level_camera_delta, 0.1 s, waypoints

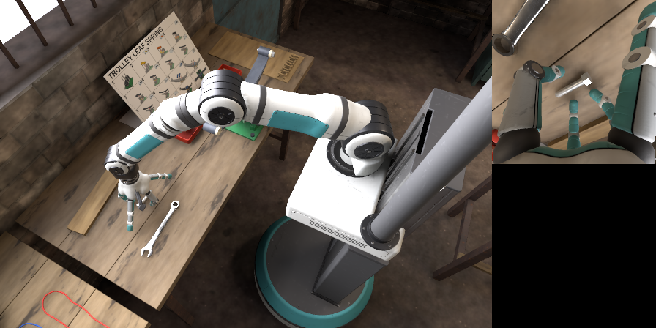R -364 1052 520, 1 100 0, -88 0 47, 59, tips 0 -37 147, 112 -36 130, 22 31 147, -23 30 147, -112 -36 130. Base. Camera 1923, 0 85 53, 100 0 0

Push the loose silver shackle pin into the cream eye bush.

R500506500500501501499t500500500i502499499m500500500r500501500l500500500 B501500500
